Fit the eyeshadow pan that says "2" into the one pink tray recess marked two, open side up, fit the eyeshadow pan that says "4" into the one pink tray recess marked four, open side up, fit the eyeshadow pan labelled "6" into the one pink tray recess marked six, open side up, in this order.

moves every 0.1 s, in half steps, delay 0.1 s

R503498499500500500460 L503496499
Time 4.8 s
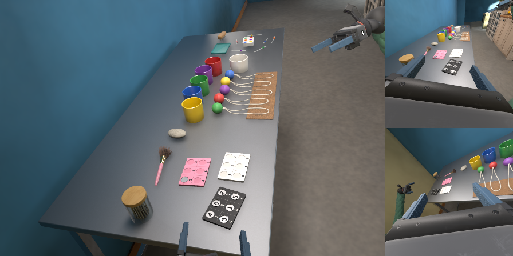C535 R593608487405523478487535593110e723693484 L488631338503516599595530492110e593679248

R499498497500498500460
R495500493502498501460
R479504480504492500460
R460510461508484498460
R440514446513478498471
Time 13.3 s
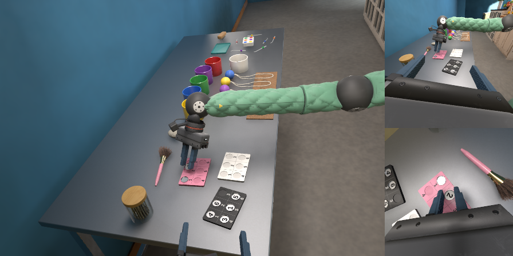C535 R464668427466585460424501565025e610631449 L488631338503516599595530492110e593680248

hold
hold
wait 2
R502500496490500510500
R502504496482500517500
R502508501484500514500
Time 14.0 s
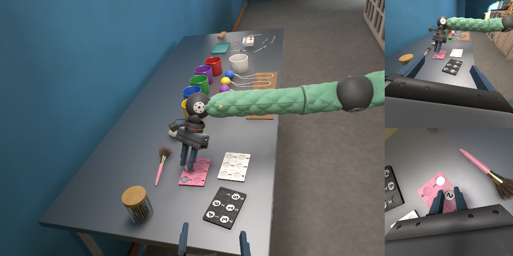C535 R464668427464583458425500566025e611632449 L488631338503516599595530492110e593680248

R502504501
R501502498
R504500497
R503498499
R503498499
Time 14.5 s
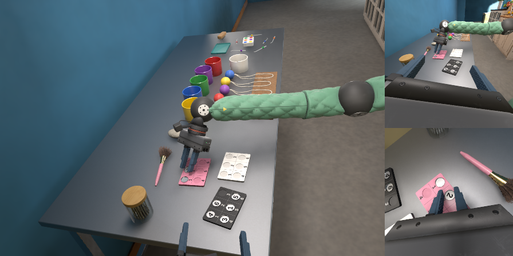C535 R463671426459578453425500566025e613637450 L488631338503516599595530492110e593680248

R501496498499500502500
R501498498496500503500
R503498499492500507500
R503498499487500511500e498514478
R504498502484502514500
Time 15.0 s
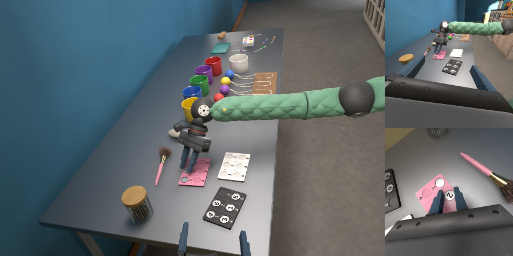C535 R463671426457576451425500566025e614638450 L488631338503516599595530492110e593680248

R504498500481500515500
R505498503488500510500
hold
hold
hold
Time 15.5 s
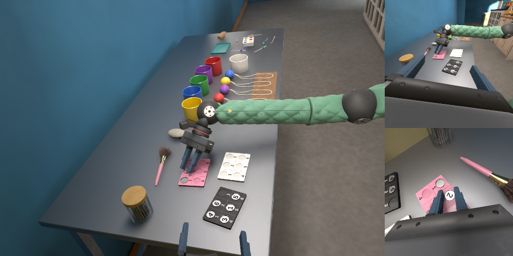C535 R463671426450566443425500566025e617645450 L488631338503516599595530492110e593680247

R504498502500500500510
R504498502500500500508
hold
hold
hold
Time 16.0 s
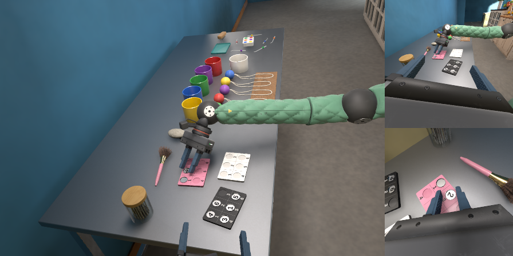C535 R463671426450566443425500566033e617645450 L488631338503516599595530492110e593680248

hold
R503492499
R503486499
R505478496500498500500
R509474491500492500500
R519468469503482499500
R527466444504472500500
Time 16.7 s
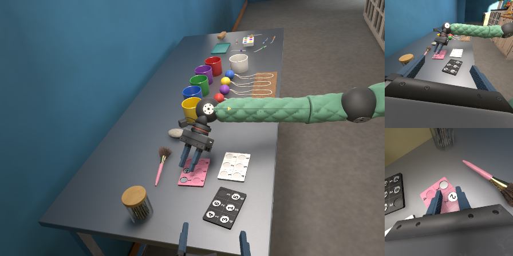C535 R463668425453566442422500563033e617644450 L488631338503516599595530492110e593680248

R536470424504466500500
R540478417504464497500
R542486412504462497500
R541490413505462498500
R543496414505462498500
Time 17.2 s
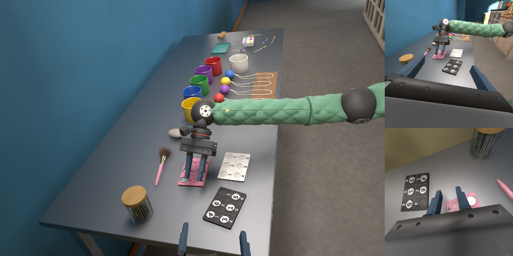C535 R472663404473569433407499536033e614641446 L488631338503516599595530492110e593680248

R541496413504464497500e470478437
R539500421504466497500
R536504428504470497500
R528506447503476499500
R520508463503482499500
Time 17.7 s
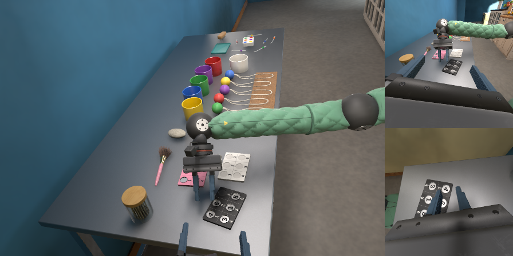C535 R480664383495572431400500508033e610640436 L488631338503516599595530492110e593680248

R512506481500490500500
R508502493500496500500
R506500501500498500500
hold
hold
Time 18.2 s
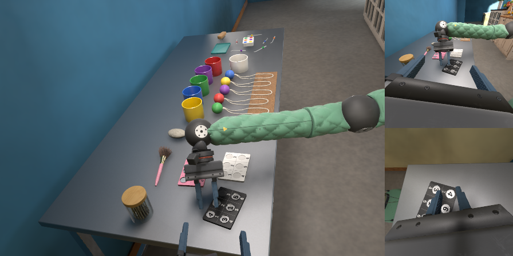C535 R482666380500573431400500501033e608640433 L488631338503516599595530492110e593680248

R503506495
R503514490
R506520489
R506518494
R504514497
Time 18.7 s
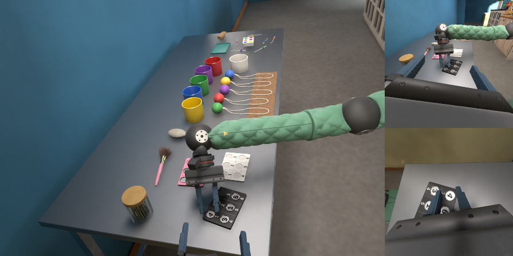C535 R482670378500573431400500501033e608640432 L488631338503516599595530492110e593680248

R503508499
R504502500
hold
R504500502500500500487
hold
hold
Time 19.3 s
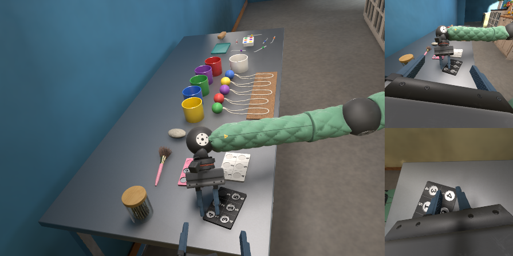C535 R482671377500573431400500501031e609641431 L488631338503516599595530492110e593680248

hold
hold
R504500500500500500494
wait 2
R504492500
R504486502
R504480502500504500500
R501478507503508499500
